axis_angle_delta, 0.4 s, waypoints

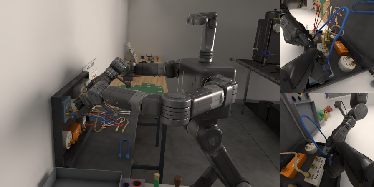R 553 -41 1123, 69 -18 -70, 26 97 0, 0, tips 17 37 106, 19 55 108, 7 45 63, -10 43 56, -22 42 51. L 614 63 1081, 69 -19 -70, 27 96 0, 0, tips 20 -39 104, 19 -56 107, 7 -45 63, -10 -43 56, -22 -42 51. Base. Camera 585 1120 1513, -23 -93 -29, -97 22 4

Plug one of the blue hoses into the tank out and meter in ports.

right position: 0.1 0.0 0.0; thumb: 0.1 0.8 -0.3; index: 0.1 -0.7 -0.4; middle: 0.0 0.0 0.0; ring: 0.0 0.0 0.0; little: 0.0 0.0 0.0
left position: 0.0 0.1 0.1; rotation: -0.21 -0.60 0.77 0.6; gripper: 0.0; thumb: 0.1 -1.7 -1.0; index: 0.3 1.9 -1.1; middle: 0.0 0.0 0.0; ring: 0.0 0.0 0.0; little: 0.1 0.1 0.0
base: 0.0 0.0 0.0
